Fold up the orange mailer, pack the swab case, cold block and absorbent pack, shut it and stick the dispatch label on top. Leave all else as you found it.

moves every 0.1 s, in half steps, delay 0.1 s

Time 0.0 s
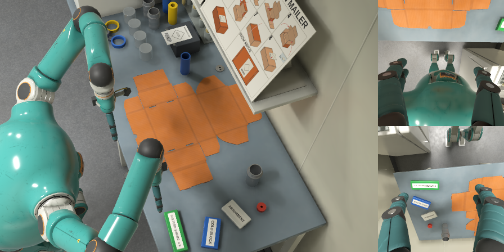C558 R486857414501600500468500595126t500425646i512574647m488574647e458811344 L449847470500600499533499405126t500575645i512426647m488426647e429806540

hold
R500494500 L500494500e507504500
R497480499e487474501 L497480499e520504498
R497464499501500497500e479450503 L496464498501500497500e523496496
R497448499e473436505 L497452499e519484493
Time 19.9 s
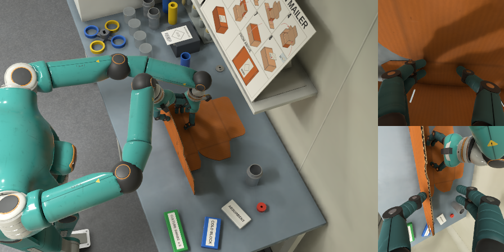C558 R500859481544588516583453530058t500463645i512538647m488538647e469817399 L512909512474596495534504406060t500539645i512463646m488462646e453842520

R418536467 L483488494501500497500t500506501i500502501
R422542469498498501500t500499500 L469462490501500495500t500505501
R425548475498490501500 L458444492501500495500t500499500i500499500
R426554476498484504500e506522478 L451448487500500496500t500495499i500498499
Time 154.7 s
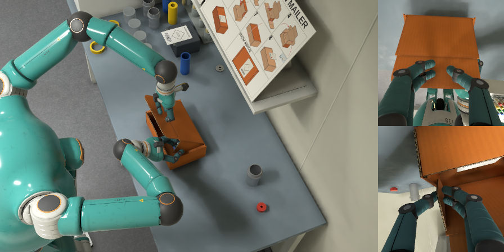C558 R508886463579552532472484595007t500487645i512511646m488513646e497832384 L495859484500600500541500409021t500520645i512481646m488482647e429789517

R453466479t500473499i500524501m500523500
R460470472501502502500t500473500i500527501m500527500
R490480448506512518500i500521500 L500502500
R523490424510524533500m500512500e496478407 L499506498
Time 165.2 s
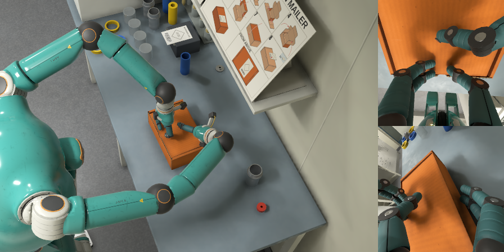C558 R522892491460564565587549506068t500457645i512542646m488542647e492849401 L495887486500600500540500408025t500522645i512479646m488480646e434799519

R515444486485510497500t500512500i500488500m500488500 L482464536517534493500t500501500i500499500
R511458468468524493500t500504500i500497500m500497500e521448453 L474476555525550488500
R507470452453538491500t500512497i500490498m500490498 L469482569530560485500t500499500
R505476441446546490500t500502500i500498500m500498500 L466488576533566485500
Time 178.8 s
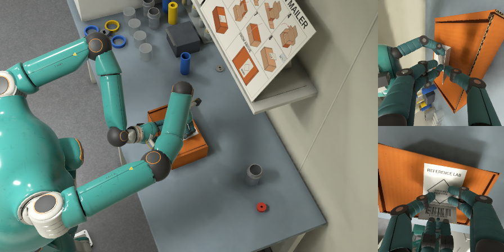C558 R510890486500600501563500422025t500480643i512521644m488522645e488827415 L500884482574553542454585474018t500518645i512483646m488483646e440810515

Rt500493502 Lt500509500
Lt500506501
Ri500506502
L503500501i500499500
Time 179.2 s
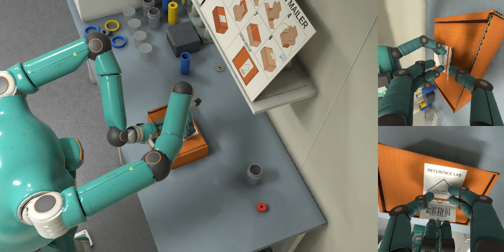C558 R510890486500600501563500422027t500478643i512521644m488522645e488827415 L500884481574553542454585474027t500525645i512481646m488480647e440810515

Rt500494502 L497500499t500501501
Rm500505501 L491500496t500500501
L485500495t500498501
L482500492t500495500
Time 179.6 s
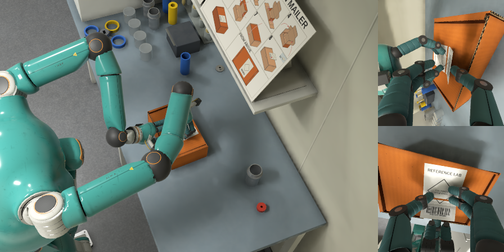C558 R510890486500600501563501422029t500477644i512522644m488524645e489827415 L498884481574553542454585474030t500527647i512480646m488480647e440810515

L478500490t500494499
L478498490t500494498
R503516498m500502501 L478498490t500494498
L480500489t500498499
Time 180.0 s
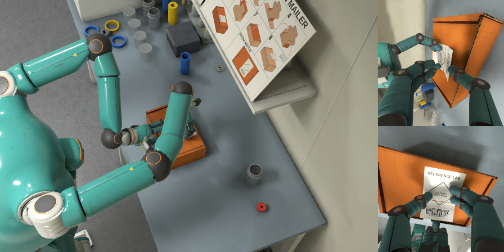C558 R510890486500600501563501422033t500474644i512523645m488526645e489827415 L494884479574553542454585474024t500521645i512480646m488480647e440810514

L477504488
R503512498 L468502493
R503494498 L458486523
R499474498 L451468554
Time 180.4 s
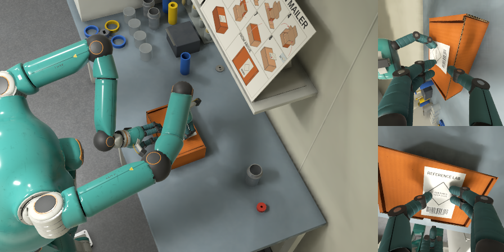C558 R510890486500600501563501422035t500473645i512525646m488526646e489826415 L487883479574553542454585474024t500521645i512480646m488480647e439809515

R482466492 L447460573499500503500
R460476484t500499500 L448464577497500506500
R454496476 L456470579494502513500e417450588
R470504485 L475484552494502513500
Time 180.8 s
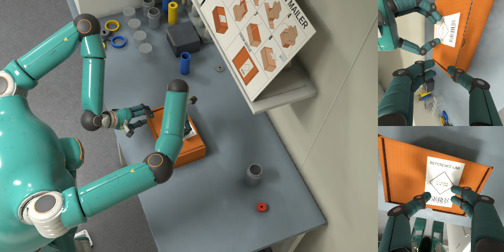C558 R504885483500600501563500422038t500471645i512527646m488527646e491823410 L476875495572557540450582472024t500521645i512480646m488480647e425799532

hold
R500502500
hold
hold
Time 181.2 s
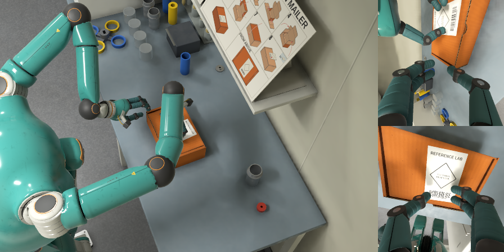C558 R503885483500600500563500422039t500471645i512527646m488527646e491823409 L475875497570560539448580471024t500521645i512480646m488480647e422797535

R489502497 L492496518499500505500
R481508495 L484492540494502513500
R485520495 L475484564491504519500
R495532499 L467478582487506526500
